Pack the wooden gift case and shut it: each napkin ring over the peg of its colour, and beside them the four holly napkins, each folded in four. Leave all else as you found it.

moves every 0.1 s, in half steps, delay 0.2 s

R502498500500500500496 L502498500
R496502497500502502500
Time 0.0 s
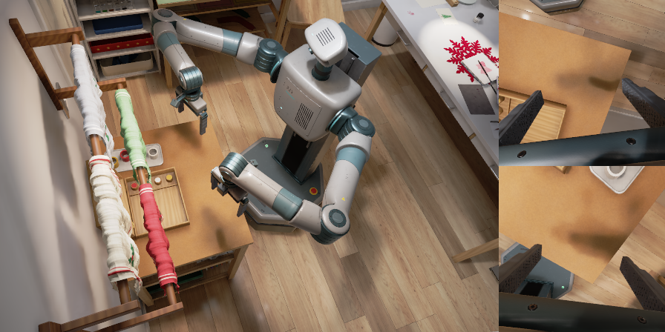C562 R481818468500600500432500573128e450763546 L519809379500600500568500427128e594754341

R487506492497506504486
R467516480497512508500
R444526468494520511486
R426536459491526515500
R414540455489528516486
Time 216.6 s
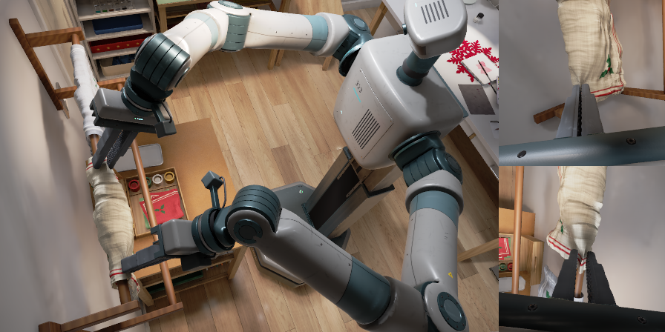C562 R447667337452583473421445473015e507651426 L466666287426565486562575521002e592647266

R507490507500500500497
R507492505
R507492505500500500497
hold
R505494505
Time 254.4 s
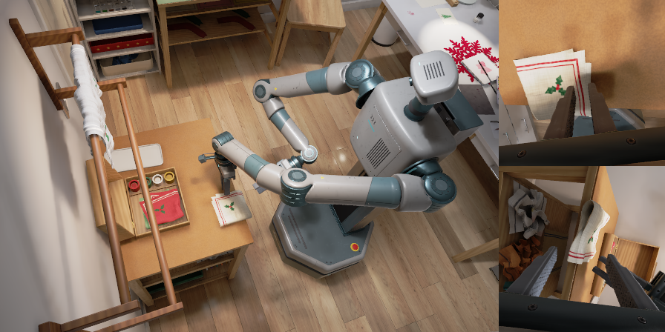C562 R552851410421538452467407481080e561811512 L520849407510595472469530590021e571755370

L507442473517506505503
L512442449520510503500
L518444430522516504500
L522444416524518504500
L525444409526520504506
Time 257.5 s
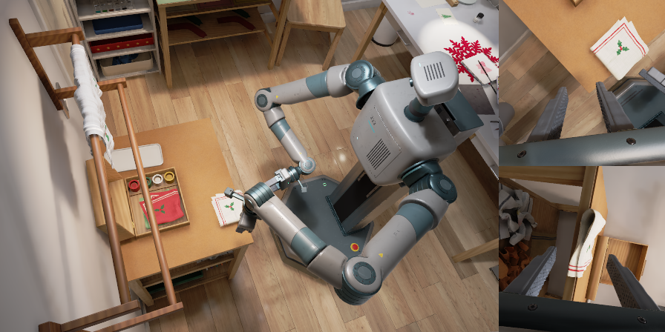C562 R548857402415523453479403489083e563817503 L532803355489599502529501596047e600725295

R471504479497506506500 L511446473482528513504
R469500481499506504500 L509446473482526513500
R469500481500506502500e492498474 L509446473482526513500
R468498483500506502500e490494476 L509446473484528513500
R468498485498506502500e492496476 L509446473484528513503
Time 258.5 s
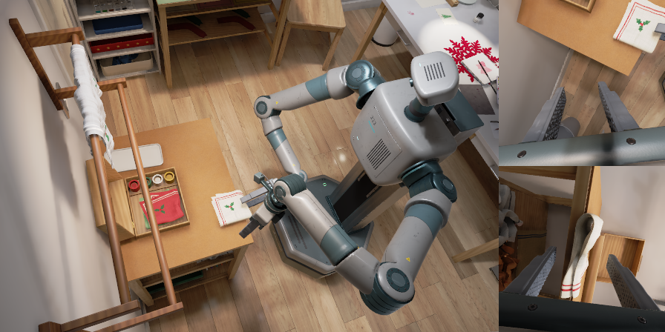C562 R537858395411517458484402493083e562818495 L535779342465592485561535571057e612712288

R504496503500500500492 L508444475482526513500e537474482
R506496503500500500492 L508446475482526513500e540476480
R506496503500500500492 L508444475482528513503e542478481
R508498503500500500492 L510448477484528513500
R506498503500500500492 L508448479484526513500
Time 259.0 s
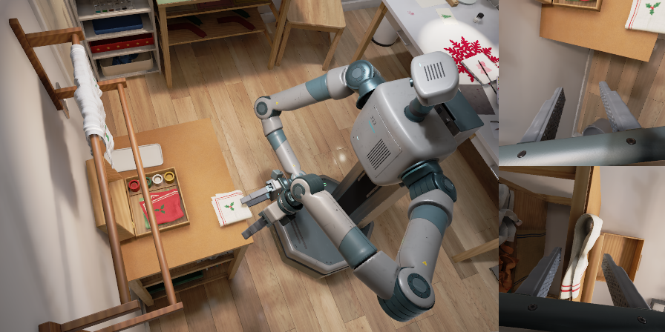C562 R537858395411517459484401493058e563819495 L536768337453586482569549552060e620706284

R506498503500500500492 L507460483488520510500
R502498502500500500492 L504468488490514509500
R502498502500500500492 L503482494
R502498500500500500492
R502498500500500500492
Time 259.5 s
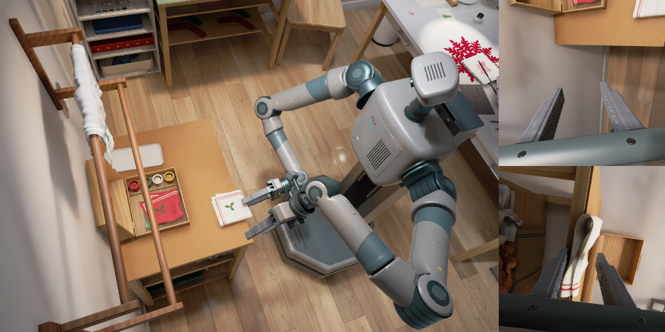C562 R538858395411517459484401493043e563819495 L537762334445582482572557540060e627705280

R502498500500500500492
R502498502500500500492
R502498502500500500492
R500498502500500500492
R500498500500500500492
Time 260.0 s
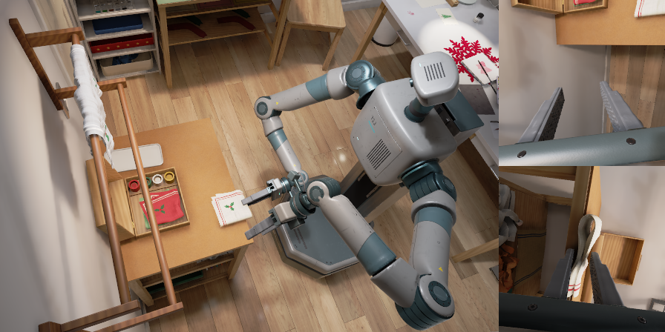C562 R538857395411517459484402493022e563819495 L537761334445581482572557540060e627705280

R500498502500500500492 L501498504
R500498502500500500494
R500498502500500500496
R500498502500500500497
hold
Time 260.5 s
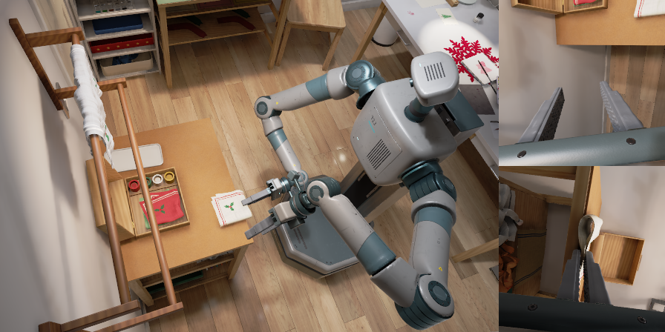C562 R538857395411518459484402493003e563819495 L537761334445581482572557540060e627704280

R502498502500500500497
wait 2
R502498500500500498500
R500494500501500492500
R498490500505500483500
R496484499509500473500e473468506
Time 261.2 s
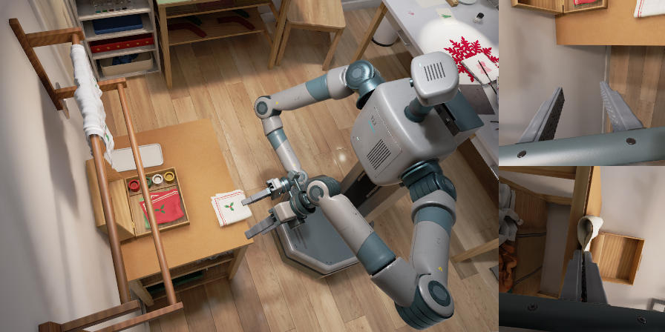C562 R538857395411519459483402492003e563819496 L537761334445581482572557540060e627704280

R496482499512500465500e465460504
R496478499514500462500
R498478500515500460500
R498476500515500460500
R498476500513500460500
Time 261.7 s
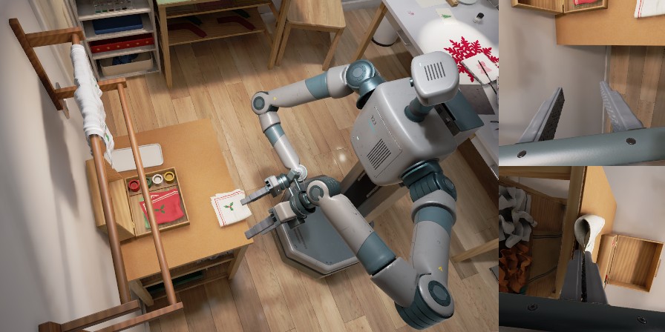C562 R537854395417540461463408486003e556811497 L537761334445581482572557540060e627704280

R496474499513500458500
R492472499513500458500e457442493
R487470496515500458500
R485470495515500460500
R485468495515500458500
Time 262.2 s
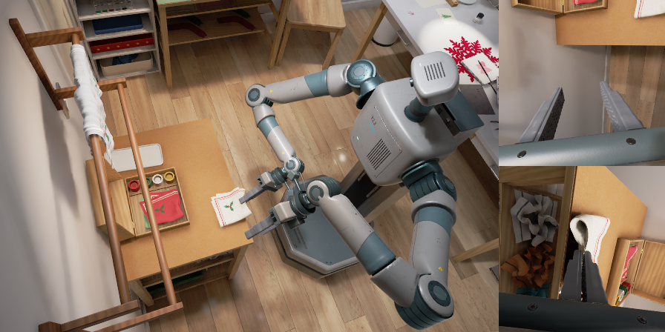C562 R535849395435568467436427476003e548801496 L537761334445581482572557540060e627704280

R485466495513500458500
R484466497513500458500
R484466497513498458500
R484464497513498460500
R481462495513500460500
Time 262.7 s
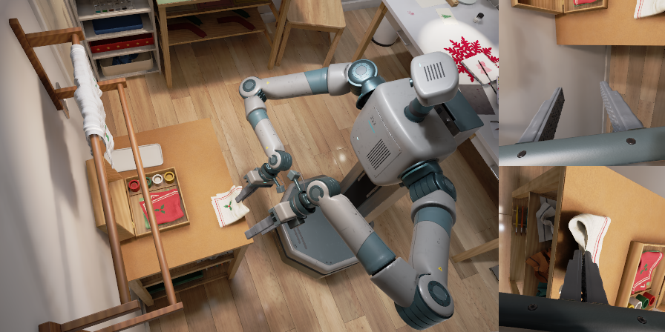C562 R531843394456586474419449471003e541789493 L537761334445581482572557540060e627704280

R479460494512500462500
R473458493512500463500
R467456492512500465500
R461454491511500467500
R459452491511500469500
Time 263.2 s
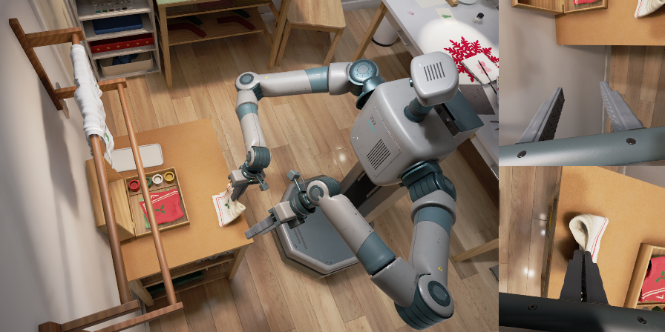C562 R525835392484597484408480467003e536779488 L537761334445581482571558540060e627704280

R456450495509500473500
R455450501508500477500
R453452513505500483500
R450452522504500488500
R446454532
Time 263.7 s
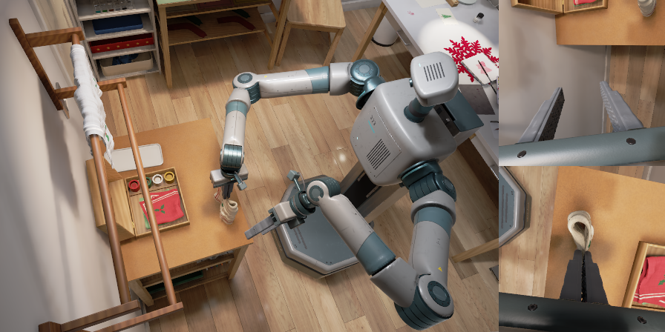C562 R517826391503599490406499466003e533770480 L537761334445581482572557540060e627704280

R443454535e491460507
R443456539
R445456539
R456464533
R468472523
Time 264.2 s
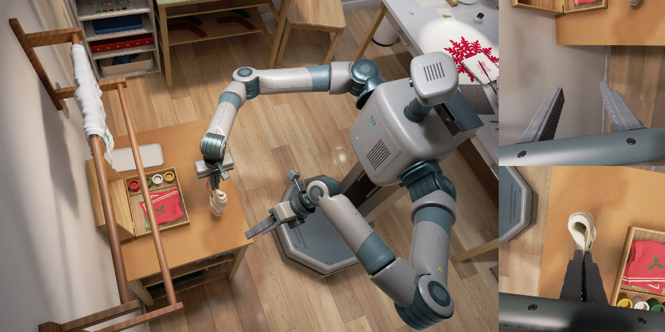C562 R505817397507599491406503466003e532763482 L537761334445581482571558540060e627704280

R484484513
hold
R499496504
hold
hold
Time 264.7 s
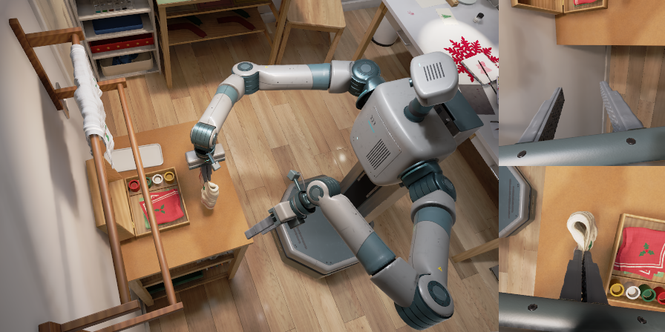C562 R499812401506599491406503466003e531760483 L537761334445581482572557540060e627704280

hold
hold
hold
R504498501
hold
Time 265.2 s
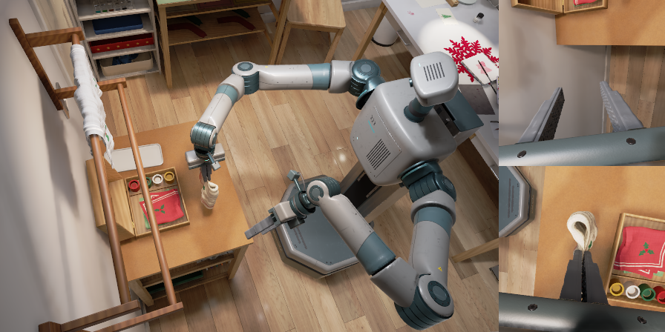C562 R499812401506599491406503466003e531760483 L537761334445581482572557540060e627704280

hold
hold
hold
B503500500
B510500500
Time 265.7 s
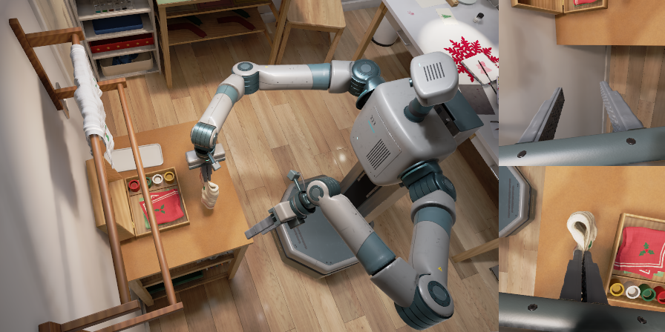C562 R500813401506599491406503466003e531760483 L537761334445581482572557540060e627704280

R500500500500500498500 B521500500
R496502499 B531500500
B539500500
B544500500
B546500500
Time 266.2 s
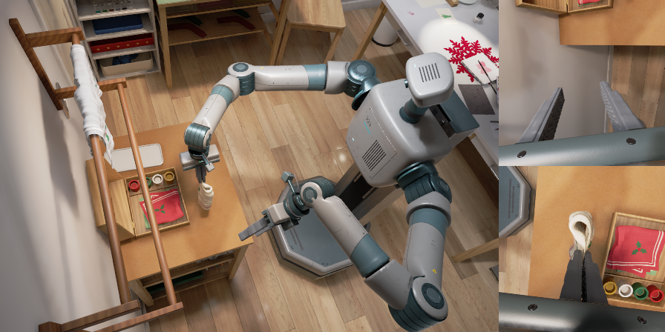C562 R490812398507599491406503466003e520760478 L528761331445581482571558540060e615705276

B545500499
L508494503 B541500499
B534500500
B526500500
B516500500
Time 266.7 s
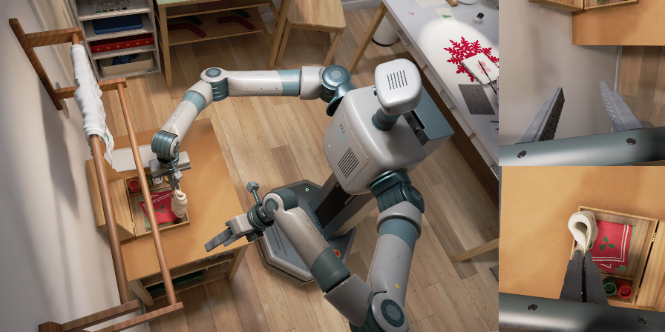C562 R467813390507599491406504466003e498760471 L505762323445581482572557540060e594704268

hold
hold
B500500500
hold
hold
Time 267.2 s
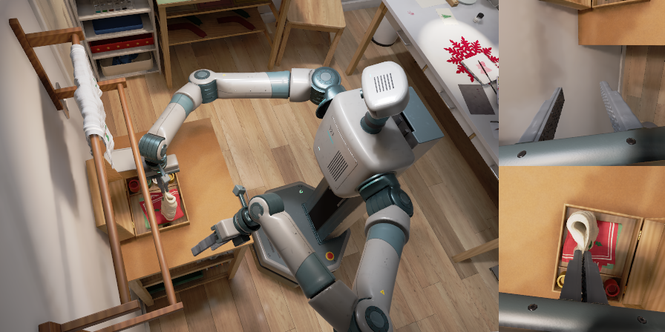C562 R463812388507599491406503466003e494760470 L500761321445581482571558540060e590704267

hold
hold
hold
hold
hold
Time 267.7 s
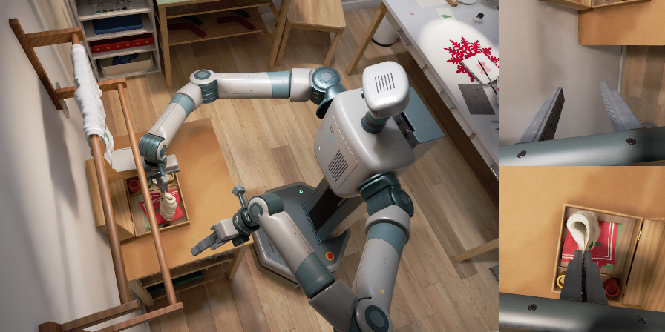C562 R462813388507599491406504466003e494760470 L499761321445581482572557540060e590704267

hold
hold
hold
hold
hold
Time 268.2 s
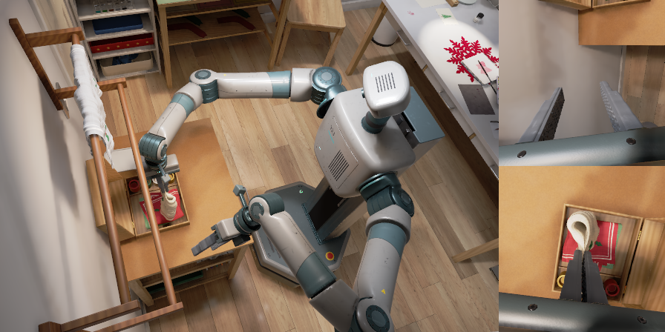C562 R462813388507599491406504466003e494760470 L499761321445581482572557540060e590704267

hold
hold
hold
hold
hold
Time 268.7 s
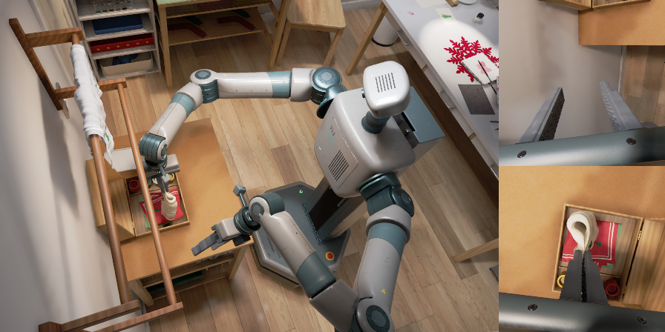C562 R462812388507599491406504466003e494760470 L499761321445581482572557540060e590704267

hold
hold
hold
hold
hold
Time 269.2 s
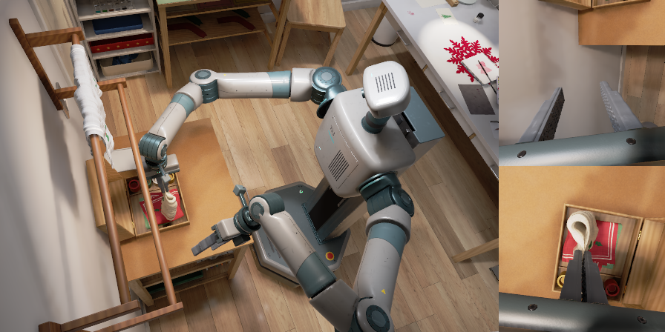C562 R462812388507599491406504466003e494760470 L499761321445581482572557540060e590704267

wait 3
R496498499
R487498496
R469498489500500502500
R452500484
R437500479499500504500
R427502476499500506500
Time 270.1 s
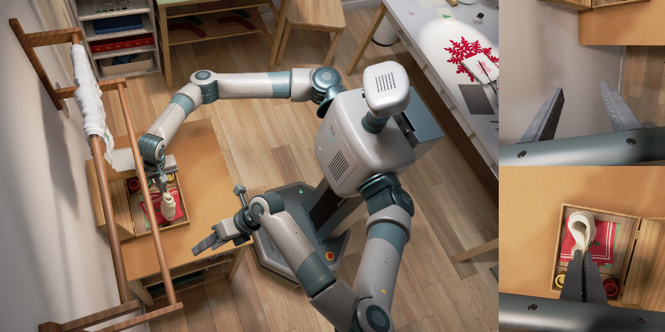C562 R458813386507599491406503466003e494759466 L500761321445581482572558540060e590704267

R423504473
R427508474499500508500
R437514479499500508500
R448524483497500508500
R463530490497500508500
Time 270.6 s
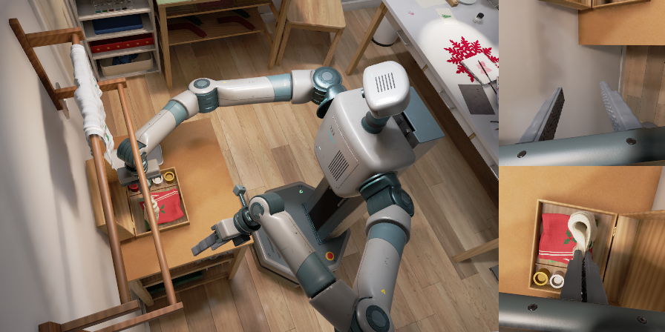C562 R444814382505599491406501466003e494756453 L499761321445581482572557540060e590704267

R475536494497500508500
R488536498496500510500
R500534500
R510530504497500508500
R517526507497500506500
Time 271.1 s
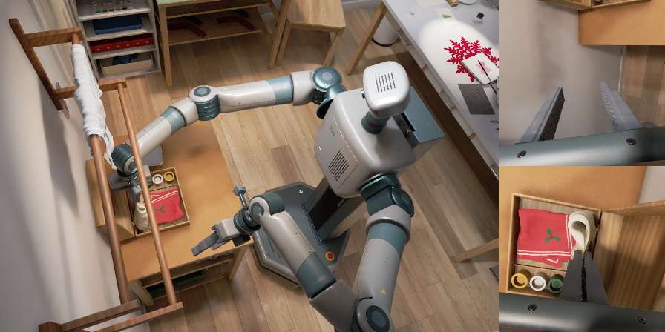C562 R437821379499599489406495466003e495760451 L499761321445581482572557540060e590704267

R525524510497500506500
R529520511e501518533
R530522513499500504500
R531522511
R531524511500500502500
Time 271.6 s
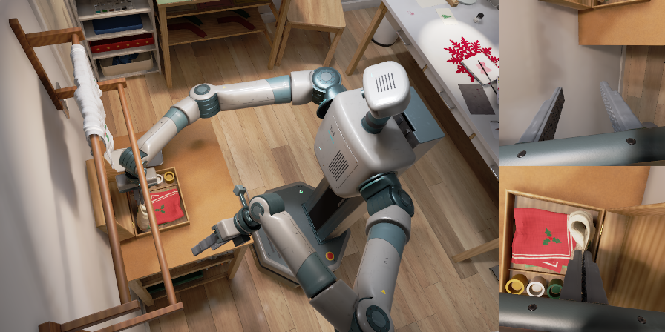C562 R440827380495599487406491466003e495764459 L499761321445581482572557540060e590704267

R531524509498500502500
R531526511497500504500
R531528511
R531528511
R531530511500500502500
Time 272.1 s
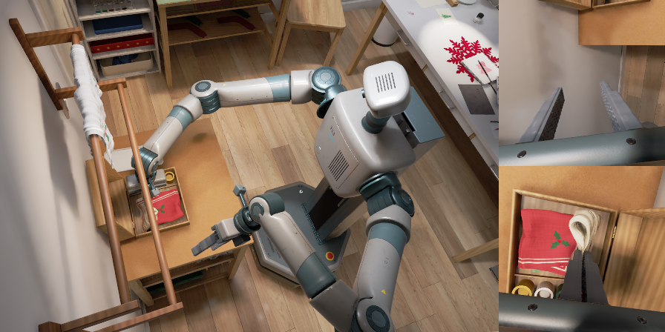C562 R447833383492599486407488466003e496769466 L499761321445581482572557540060e590704267

R531528511
R531528511499500504500
R530526513
R531522511497500504500
R531522511
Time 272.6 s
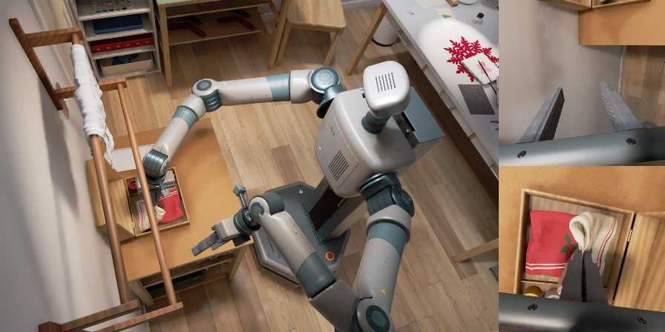C562 R452839385490599486407486466003e497774471 L499761321445581482572557540060e590704267

R531520511497500504500
R531518511
R531518511499500504500
R531516511499500504500
R527514509497500506500
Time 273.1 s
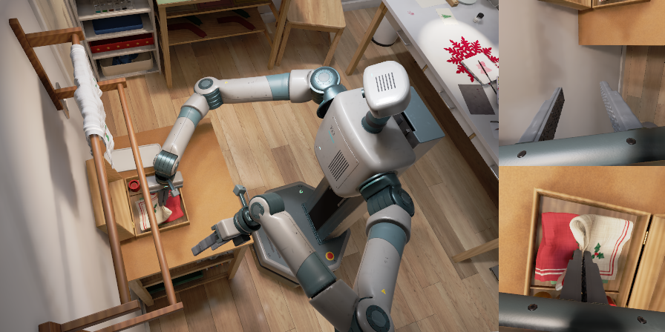C562 R458843387488598485407483466003e499778477 L499761321445581482572557540060e590704267

R525510508497500508500e505508521
R521508508
R515506507499500506500
R512504504
hold
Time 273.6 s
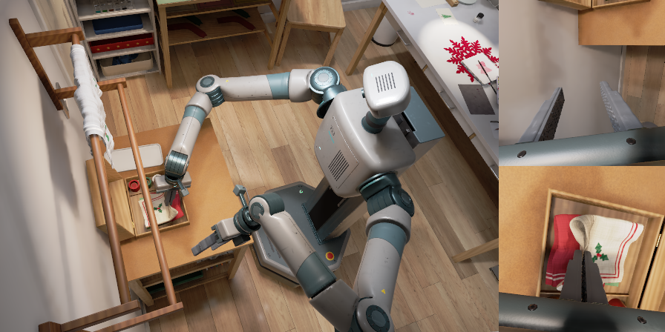C562 R463846388483597483408479467003e500780481 L500761321445581482572557540060e590704267

hold
hold
R502498502497500504500
R502498502497500508500
R502500500496500513500
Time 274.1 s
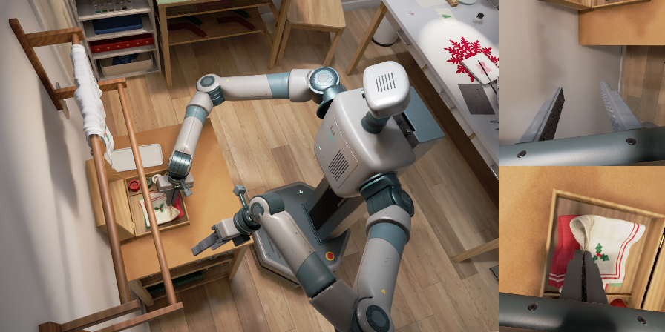C562 R464847389482597483409477467003e500780482 L499761321445581482572557540060e590704267

R502502500493500519500
R502502500492500523500
R502504500490500525500
R502502500489500527500
R502502502491500527500
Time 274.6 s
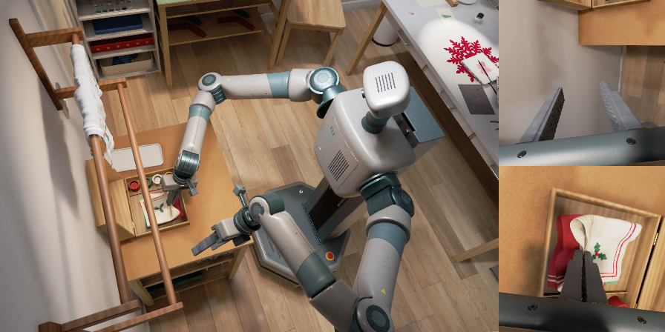C562 R464848389470593478412464468003e502783486 L499761321445581482572557540060e590704267

R502502500491500527500
R502502500492500525500
R502500500493500519500
R502500502494500513517
R502498500497500508500
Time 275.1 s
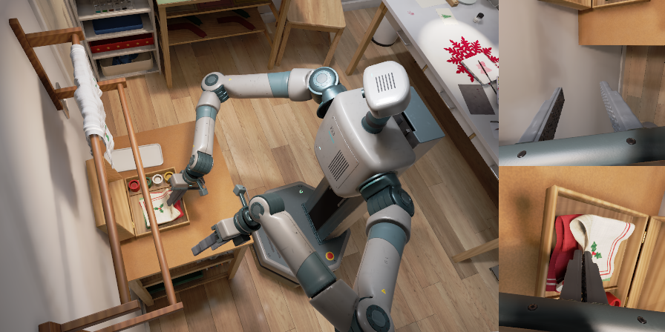C562 R464849389454584473420447471003e506788491 L500761321445581482572557540060e590704267

hold
hold
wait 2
R504496503500500502500
R506494503
R510492504499500504500
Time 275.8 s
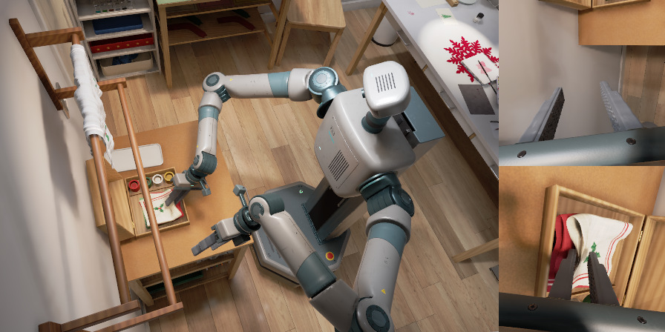C562 R464849389451583472422444472020e506789492 L499761321445581482572557540060e590704267

R515488505499500504503
R519484507499500504500
R521478508497500504500
R521470508
R523462508500500502500
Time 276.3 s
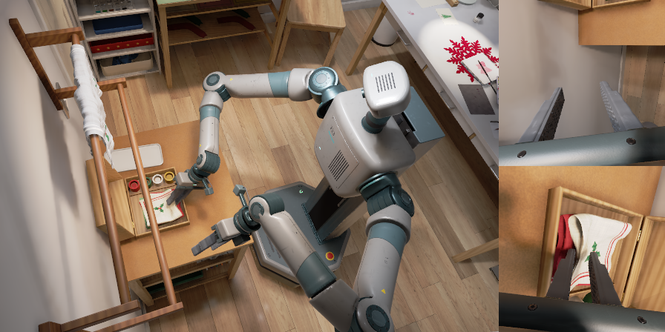C562 R467847390449581472424442472023e507789494 L499761321445581482572557540060e590704267

R523454510
R524448512500500502505
R525440518
R526430525500500502505
R527416533499500504500e491456529
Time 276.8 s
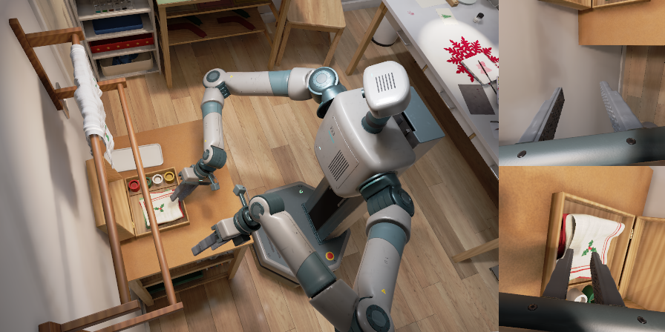C562 R471838392448580471424441472028e506786496 L499761321445581482572557540060e590704267

R528408541499500504506
R529402545497500506500
R529400547499500506505
R529402545499500506500
R527408543499500504500
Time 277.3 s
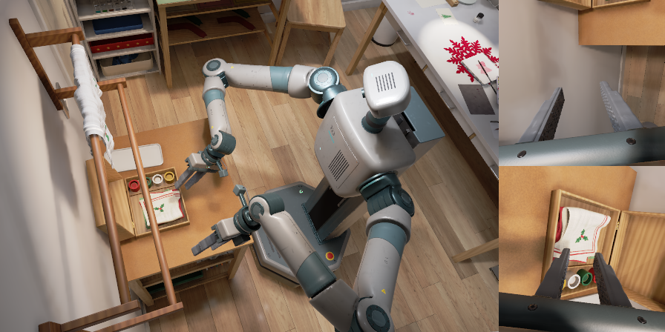C562 R477818400445578470427438473044e505776504 L499761321445581482572557540060e590704267

R521424534499500504500
R516446525
R510468514500500502500
R505486507
hold
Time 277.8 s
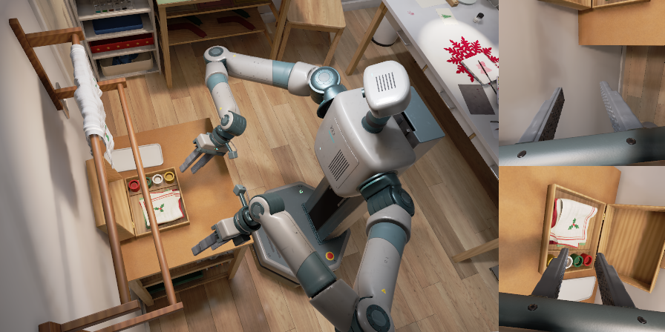C562 R481804406443576469428436473044e505768509 L500761321445581482572557540060e590704267

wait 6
R502496498 L502496500
R502488498e498488498 L502490500e498494502
R502476500e498476500 L502478500e498482502
R502464500e500464500 L502464500e496468501
R504454501e500454500 L504452501e496456499
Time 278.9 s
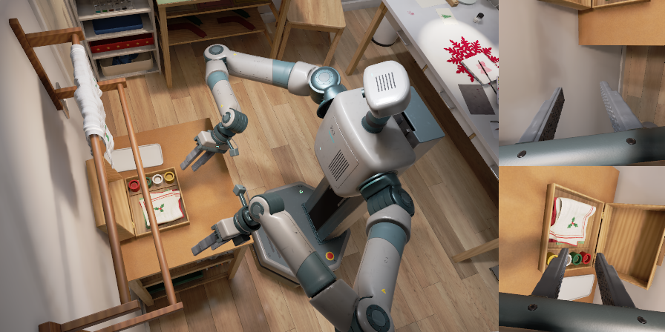C562 R481803407443576469428435473044e505767509 L499760321445581482572557540060e590703267

R504442501e500446498 L504442501e496448499
R504434501e498438498 L504432501e498442502
R502432500e498440498 L502432500e498442502
R502434500e498440498 L502434500e498442502
R502438500e500442498 L502440500e498444502
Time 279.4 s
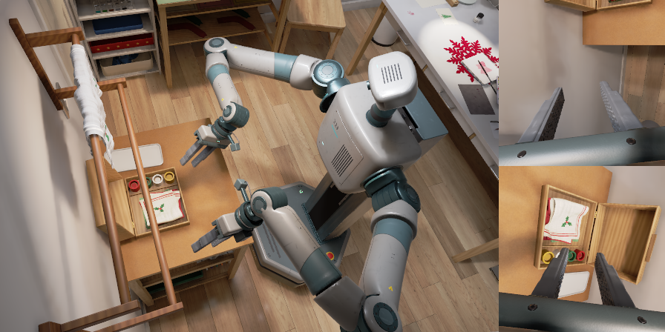C562 R481790407443576469428435473044e505755509 L499748321445581482572558540060e590692267

R502440500e500444500 L502440500e498444502
R502442500e500444500 L502442500e498446502
R502444500e500448500 L504444501e496448501
R502444500e500446500 L504444501e496448501
R502444500e500446500 L504442501e496448501
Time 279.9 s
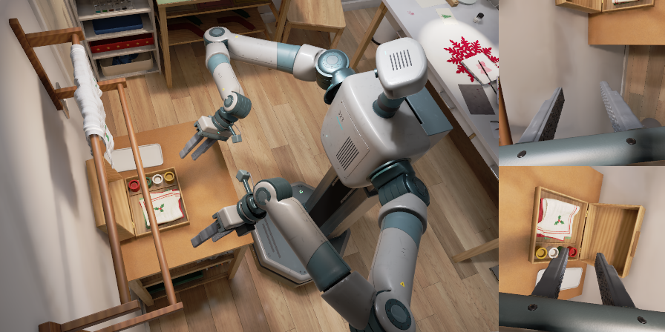C562 R481779407443576469428435473044e504743509 L499737321445581482572557540060e590680267

R502442500e500446500 L502442500e496448501
R502442500e500446500 L502442500e496448501
R502442500e500446500 L502444500e496446501
R504442501e500444500 L502442500e496446501
R504440501e500444500 L504442501e496444501
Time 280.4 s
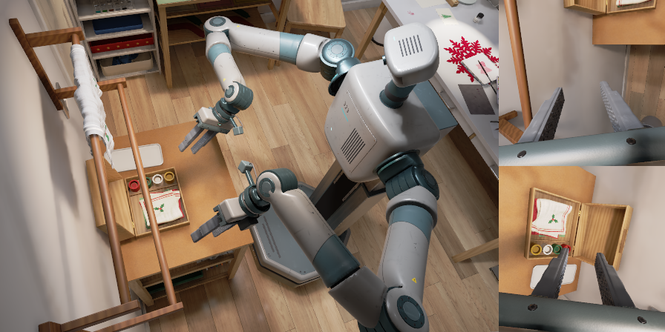C562 R481766407443576469428435473044e504731509 L499724321445581482572557540060e590668267

R504440501e500442498 L504440503e496444501
R502440500e500444500 L504440501e496444501
R502442500e500442500 L502440500e496444501
R502444500e500446500 L502444500e496446501
R502452500e502450500 L502452500e496450501
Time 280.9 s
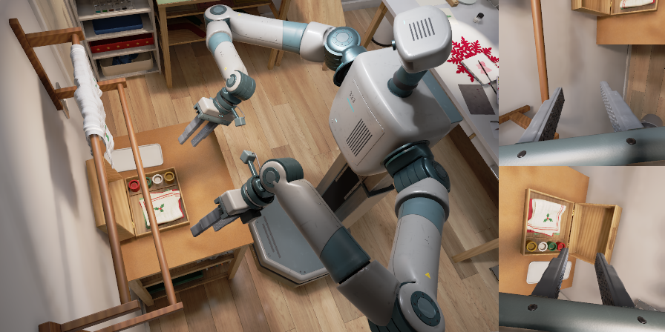C562 R481755407443576469428435473044e504719509 L499713321445581482572557540060e590656267

R502464500e502462500 L504464501e494462499
R502478500 L504478501e494478501
hold
L502494500
hold
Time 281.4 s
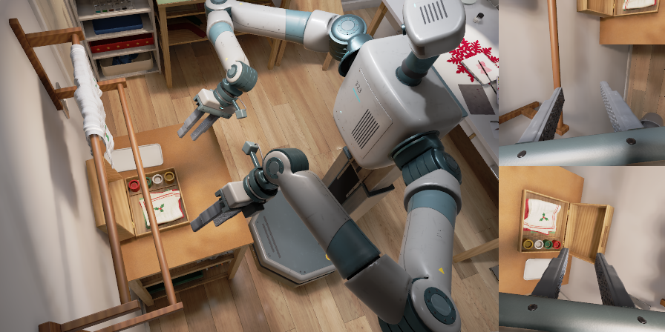C562 R481748407443576469428435473044e505712509 L500705321445581482572557540060e590648267

hold
R504496501
hold
R504494501 L502496502
R498484502 L499490508
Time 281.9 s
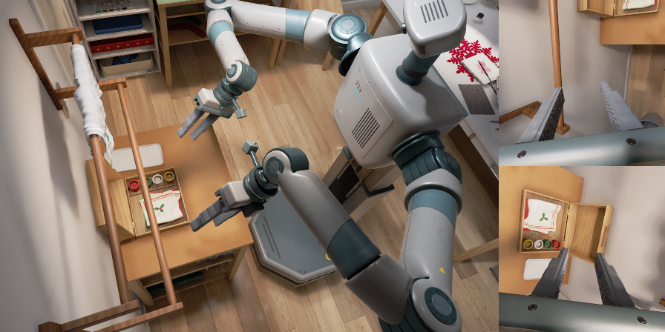C562 R481747407443576469428435473044e505712509 L499705321445581482572557540060e590648267

R491468503500500502504 L491482515500502502500
R481440507497500504500 L481466527497504506500
R472414510497500506500 L471452540497504508500
R464392512497502506500 L463440551496506510500
R462384512497502506500 L458434556496506510500
